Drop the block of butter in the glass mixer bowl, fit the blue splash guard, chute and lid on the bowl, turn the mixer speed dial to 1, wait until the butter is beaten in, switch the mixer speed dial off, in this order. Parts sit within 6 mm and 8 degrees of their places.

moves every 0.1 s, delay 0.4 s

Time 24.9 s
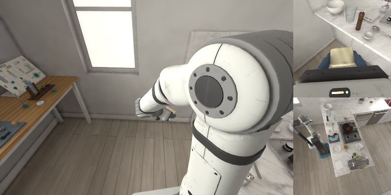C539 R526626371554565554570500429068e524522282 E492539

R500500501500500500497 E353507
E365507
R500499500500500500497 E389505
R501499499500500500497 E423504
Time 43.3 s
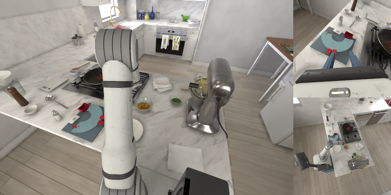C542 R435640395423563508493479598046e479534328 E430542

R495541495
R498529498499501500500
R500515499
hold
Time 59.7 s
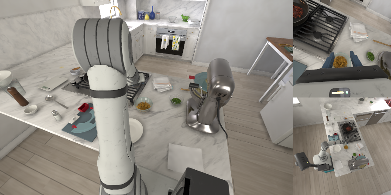C542 R481628421507573568596477516050e479526310 E430542

R466512480500481505500
R466512478500481505500
R466512477500480505500
R466512477500481506500
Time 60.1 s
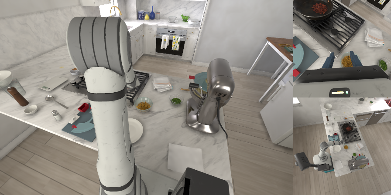C542 R466633413481572566588482544050e478525307 E430542

R466513476500481506500
R466513475500481507500
R466513474500481508500
R466513474500482508500
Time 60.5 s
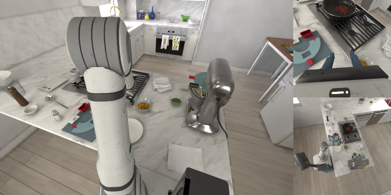C542 R452637403459570559573487567050e478525308 E430542

R467514473499482508500
R467519473499482509500
R469526473499483509500
R477536479499487508500
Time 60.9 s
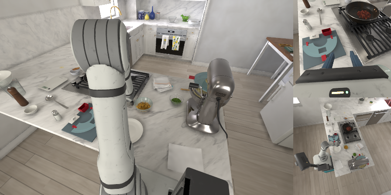C542 R439642394441565547557492582050e477527313 E430542

R485542486499492505500
R493539493499496503500
R498529498
R501515500
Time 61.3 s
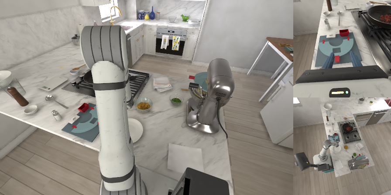C542 R427653383424558531537499593050e475534327 E430542

R501505499
hold
hold
hold
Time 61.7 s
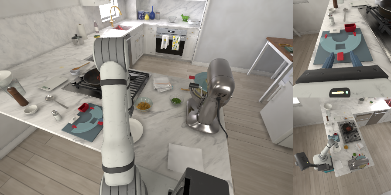C542 R425665382422556528534500594050e473543339 E430542

R493509500500501500500
R485519499
R481526499
R483526500
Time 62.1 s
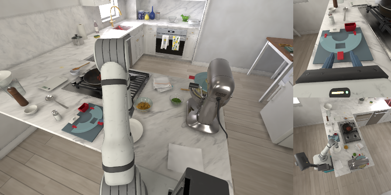C542 R425666382422556528534500594050e473543339 E430542

R488522501500501500500
R492516502
R496509501
hold
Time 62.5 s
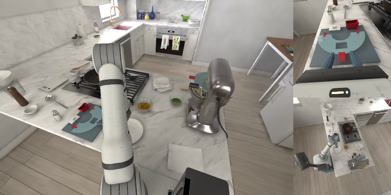C542 R419675381422556529535500594050e467551347 E430542

hold
R500499500500500500460
R500500500500500500460
R500500500500500500460
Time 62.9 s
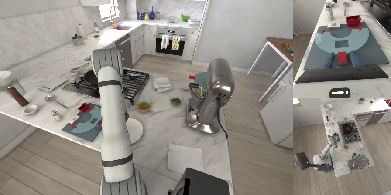C542 R416679382422556529536500593050e465555350 E430542

R500500500500500500460
R500500500500500500466
hold
hold
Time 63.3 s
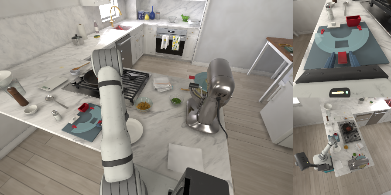C542 R416679382422556530536500593034e465555350 E430542

hold
hold
hold
R504487498
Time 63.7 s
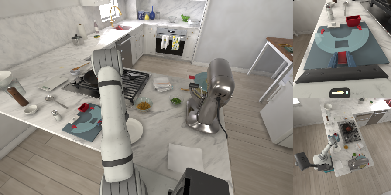C542 R416679382422556530536500593027e465555350 E430542

R508473497
R511458495
R513452492
R512448489
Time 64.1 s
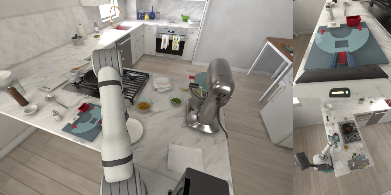C542 R417678381423556529536501593027e465553348 E430542

R510447486500499500500
R508447484
R506449483
R505450483
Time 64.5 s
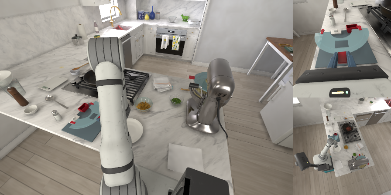C542 R422656378423556529536500593027e471538332 E430542

R505453484501499501500
R504462488
R503474492
R501486496500500500500
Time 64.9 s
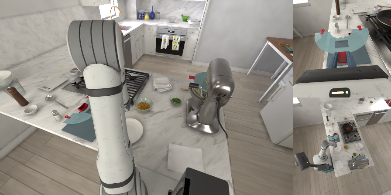C542 R425637371423556529535500594027e476525306 E430542

hold
hold
hold
hold
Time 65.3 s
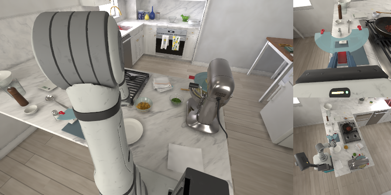C542 R426626367422556528534500594027e478521291 E430542

B497500500
B493500500
B488500500
B483500500
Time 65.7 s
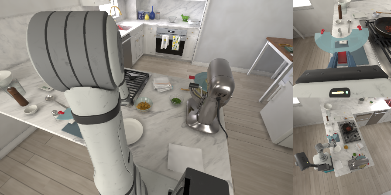C542 R426626367422556528534500594027e478521291 E430542

B478500499
B473500499
B468500499
B463500499
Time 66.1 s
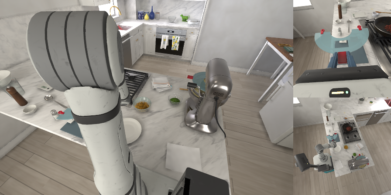C542 R426626367422556528534500594027e477521292 E430542

B459500498
B455500498
B452500498
B449500497
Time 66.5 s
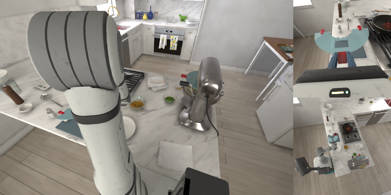C542 R426626367422556528534500594027e478521291 E430542

B447500497
B445501496
B443501496
B442501497
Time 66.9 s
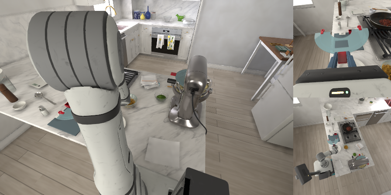C542 R426626367422556528534500594027e475521292 E430542

B442501498
B442501498
B442501498
B443501499
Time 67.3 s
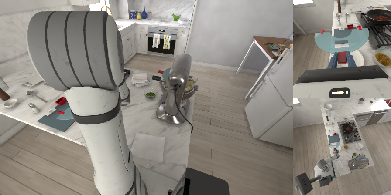C542 R426626367422556528534500594027e478521291 E430542

B444501499
B446501500
B449501500
B452501501
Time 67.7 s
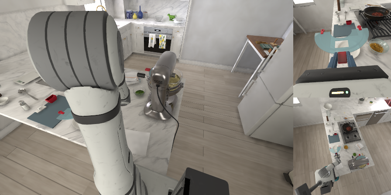C542 R426626367422556528534500594027e478521291 E430542

B455501501
B458501502
B462501502
B467501502
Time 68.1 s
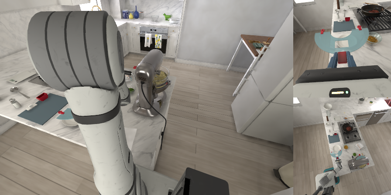C542 R426626367422556528534500594027e475521292 E430542

B472501502
B476501502
B481501501
B486501501
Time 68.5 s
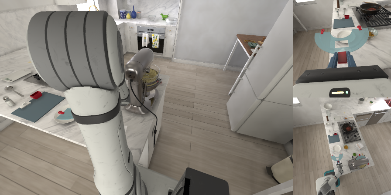C542 R426625367422556528534500594027e477521291 E430542

B492501501
hold
hold
R513498495 B500500500
